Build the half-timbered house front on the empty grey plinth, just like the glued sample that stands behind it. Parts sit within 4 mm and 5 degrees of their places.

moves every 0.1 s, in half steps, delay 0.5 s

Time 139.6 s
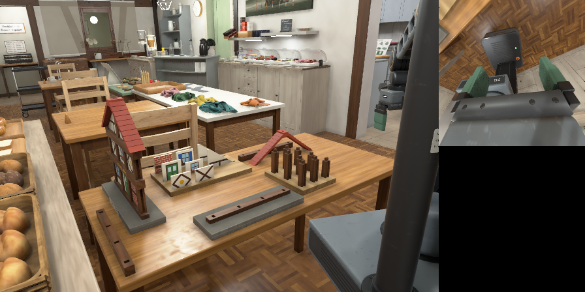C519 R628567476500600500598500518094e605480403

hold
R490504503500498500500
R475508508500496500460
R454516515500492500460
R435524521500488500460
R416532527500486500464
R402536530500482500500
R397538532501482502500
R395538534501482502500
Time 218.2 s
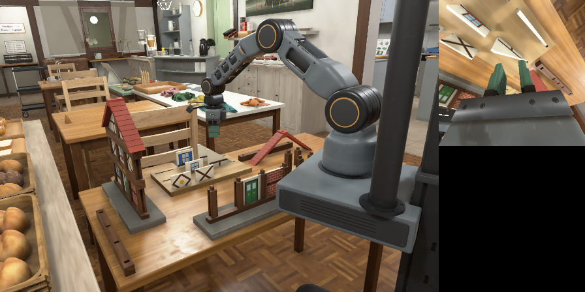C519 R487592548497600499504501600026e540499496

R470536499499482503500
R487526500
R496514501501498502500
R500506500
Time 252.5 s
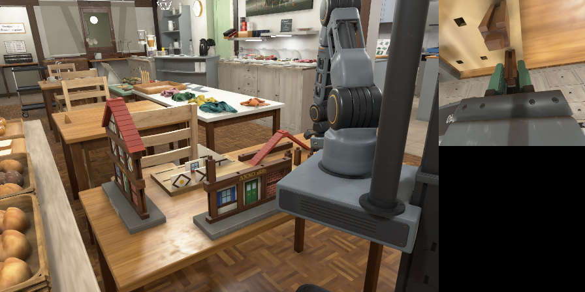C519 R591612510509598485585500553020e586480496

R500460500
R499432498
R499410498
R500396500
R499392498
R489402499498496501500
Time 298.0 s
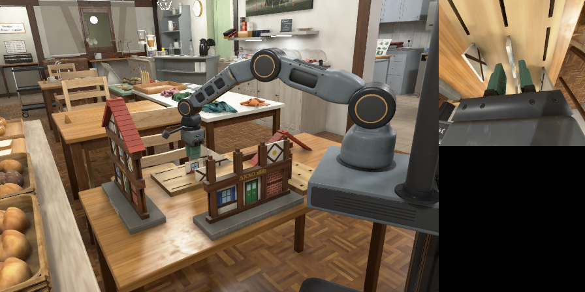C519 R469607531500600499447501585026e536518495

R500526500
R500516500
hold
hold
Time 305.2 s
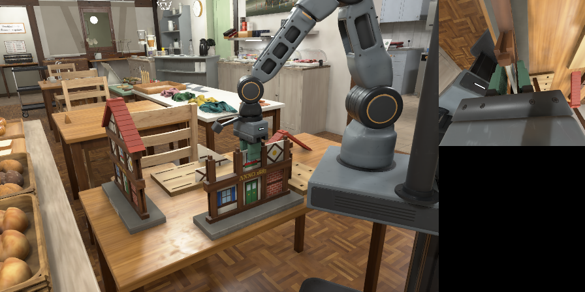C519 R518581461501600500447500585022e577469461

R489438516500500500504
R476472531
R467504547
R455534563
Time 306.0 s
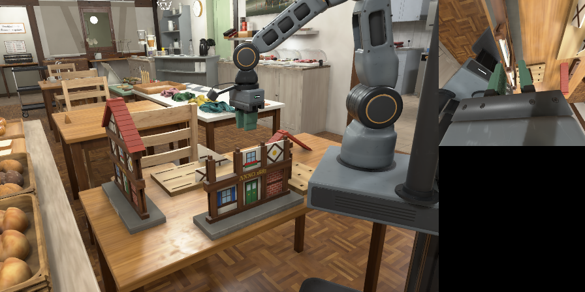C519 R515560466500600500446500584027e589466461

R439566585
R438566586
R439566583
R443570578
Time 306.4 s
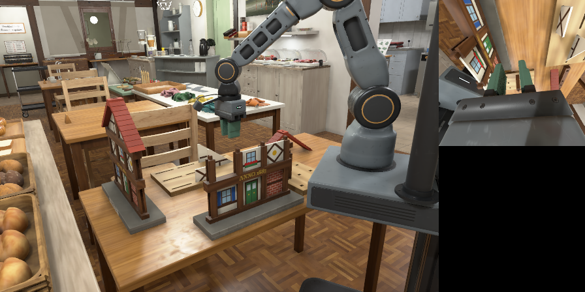C519 R503572482501600499446501584026e573471466

R450572567
R465570547
R478564528
R490546514
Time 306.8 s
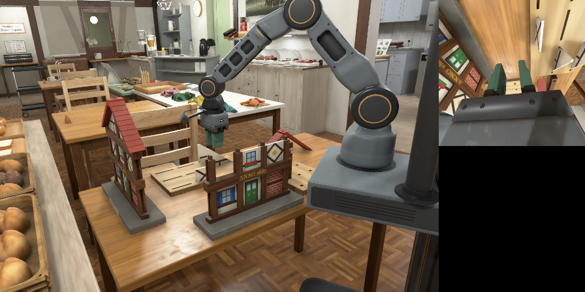C519 R490586500501600499446501584026e555482476

R497528505
R498512501
R500506500
R500504500
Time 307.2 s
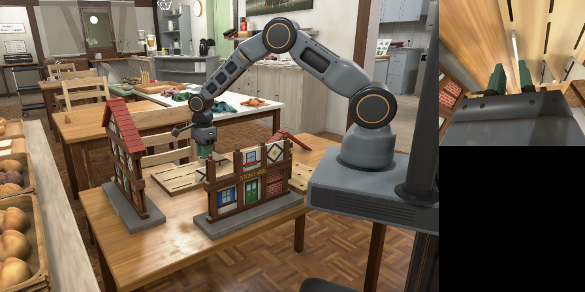C519 R481601513501600499446501584026e543497485

hold
hold
hold
R500518500
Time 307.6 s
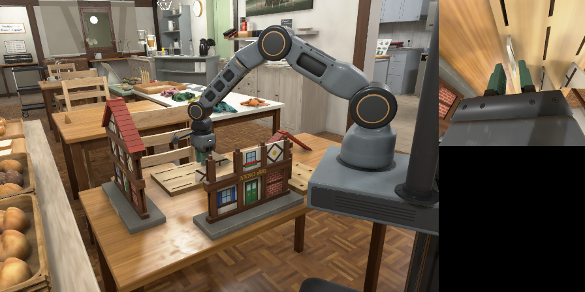C519 R480606514500600500447500584026e541502487

R500538500500498500500
R500544500
R500538500500500500474
R500524500
R500514500
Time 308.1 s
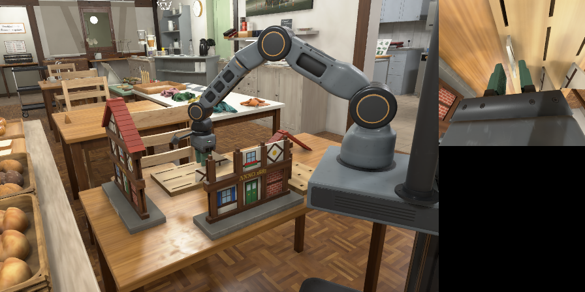C519 R480607514500600500447500584026e540502487

R500506500
hold
hold
hold
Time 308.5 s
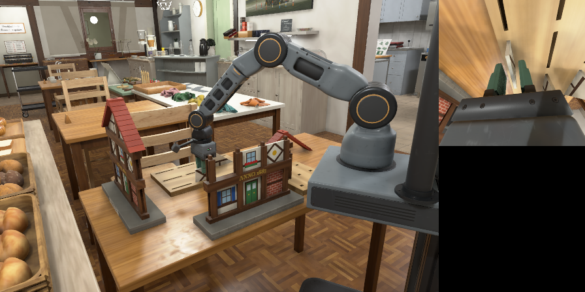C519 R480615514501600500446501584026e538507488

hold
R502482499
R501460496
R503434484
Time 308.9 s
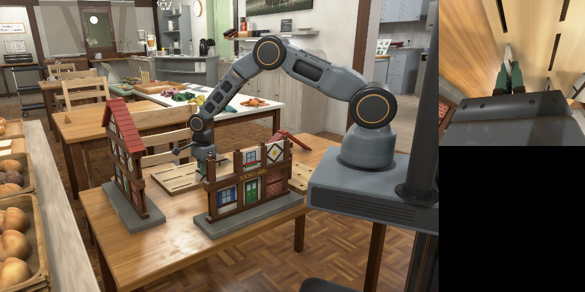C519 R480617514500600500446500584006e537509489

R510420472
R517414450
R521416430
R523418417
R526420412
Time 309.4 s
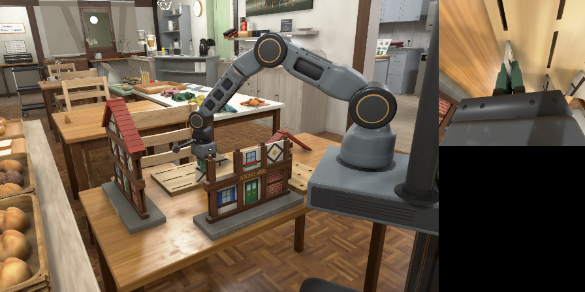C519 R480613514500600500446500584006e539506488

R527420409
R527420409
R527420409
R527418409
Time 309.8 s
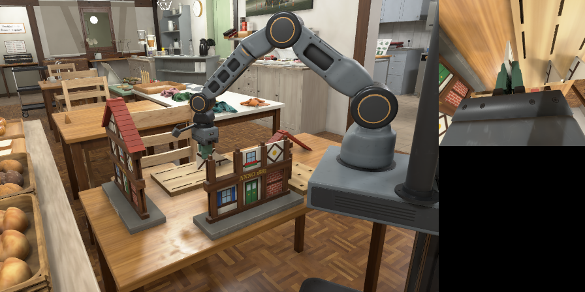C519 R483595504500600500446500584005e546492481

R527420409
R527422409
R524426414
R523436423
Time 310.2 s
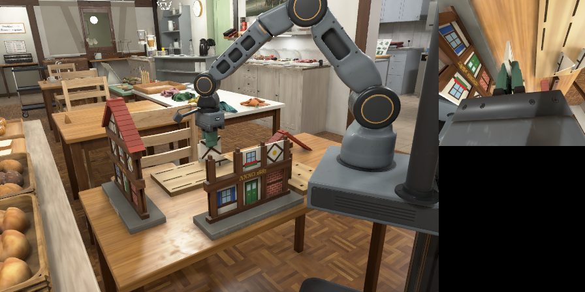C519 R489578485500600500446500584005e558479470

R519462437
R514494451
R505528471
R501548485
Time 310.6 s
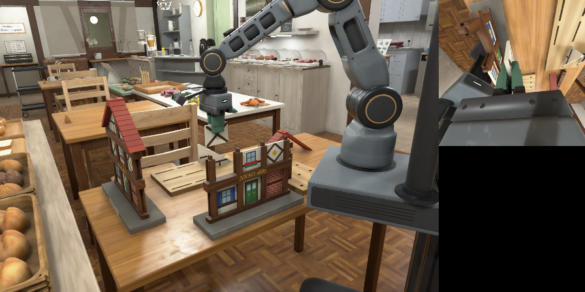C519 R495561465500600500446500584005e571472462

R501542496
R502526499
R500514500
hold
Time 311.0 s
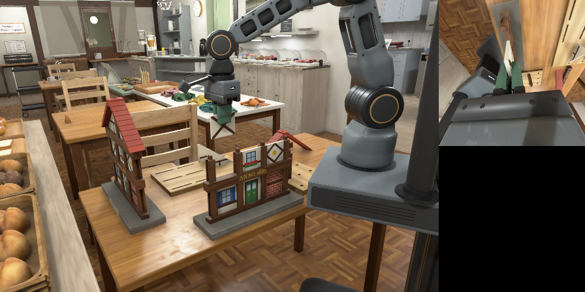C519 R499552451500600500446500584005e577469458

R500502500
hold
hold
hold
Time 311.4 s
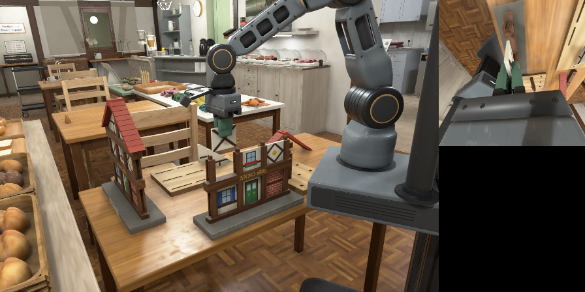C519 R500560449501600500446500584005e574470457

R498502501
R498506501500502500500
R498510501
R500510500
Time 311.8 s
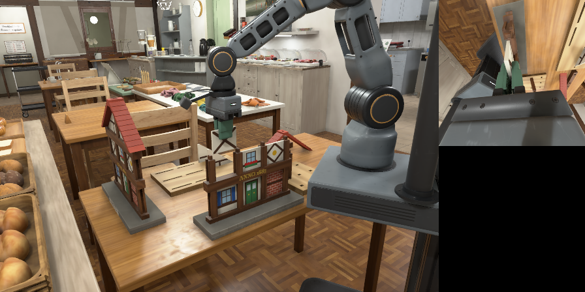C519 R499561449500600500446500584005e574470457

R500508500
R500508500
R500510500
R500510500
R500510500
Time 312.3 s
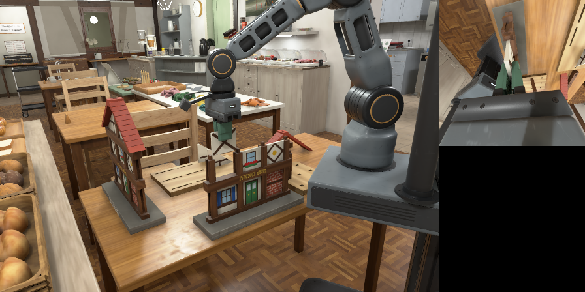C519 R499563450501600500447500585005e573471457

R500510500
R500508500
hold
hold
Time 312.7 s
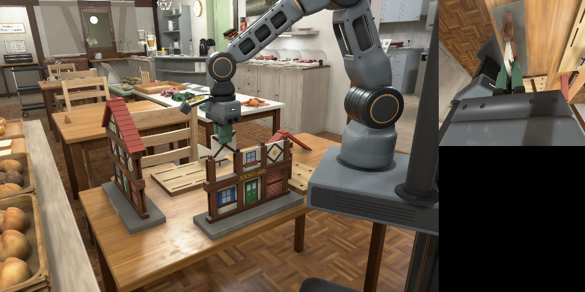C519 R499565449501600500447500585005e572471457

hold
R500518500
R500538500
R500550500
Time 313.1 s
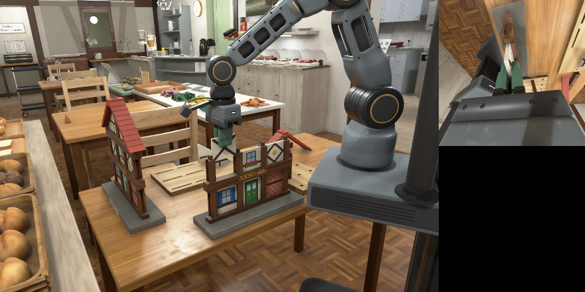C519 R499567449501600500447500585005e571471457

R500550500
R500542500
R500530500
R500518500
R500510500500500500517
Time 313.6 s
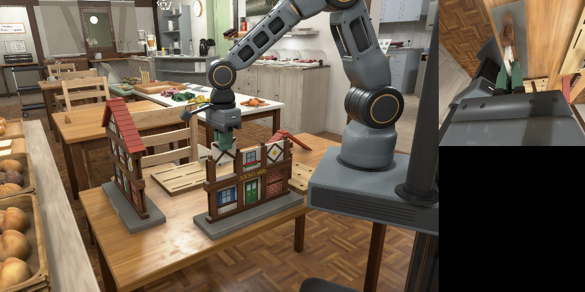C519 R499571449501600500447500585005e569472457

hold
hold
hold
hold
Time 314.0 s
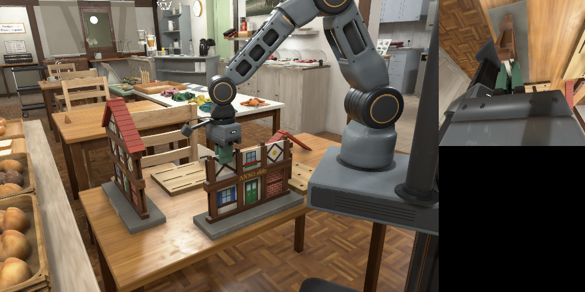C519 R499580449501600500447500585005e564475456

hold
hold
hold
R501480502
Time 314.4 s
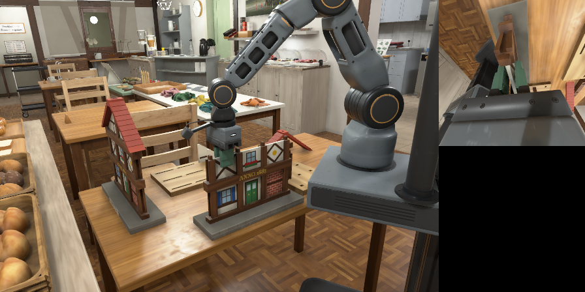C519 R499581449501600500447500585019e563475456

R501458502
R502428499
R503412501
R504416513
R507438529
R510472551
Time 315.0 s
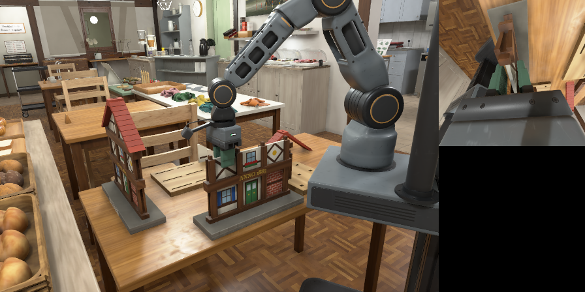C519 R499580449501600500447500585022e564475456

R517502570500500500508
R522528594
R525542608
R527548615
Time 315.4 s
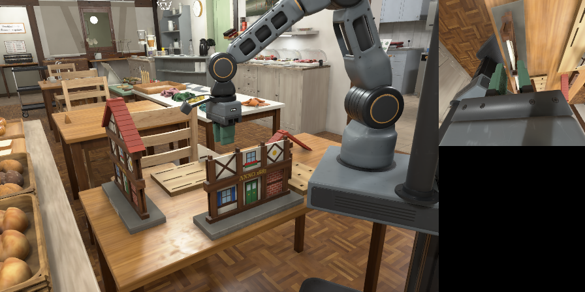C519 R500563451500600500447500585022e573471458

R527550615
R528550617
R528550617
R527548615
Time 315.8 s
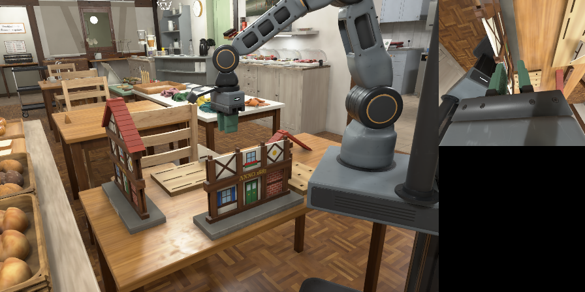C519 R503562465500600499447501585022e577469461

R529548619
R529548619
R528548617
R528548617502498499500
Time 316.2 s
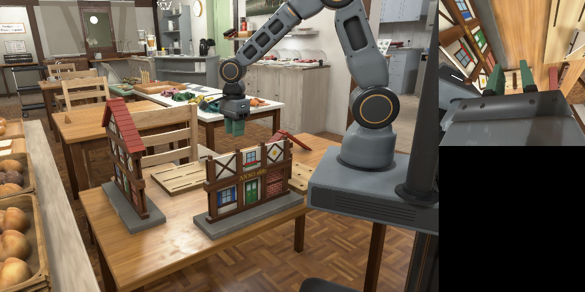C519 R509572490500600499447501585030e574471469

R525548616
R526550618
R529550619
R528548617
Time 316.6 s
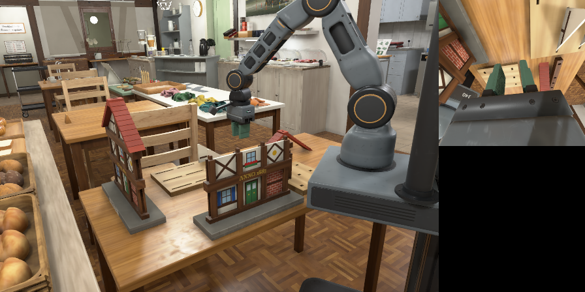C519 R515582515500600499447501585030e569476481

R527548615
R525550608
R522554598
R516560575
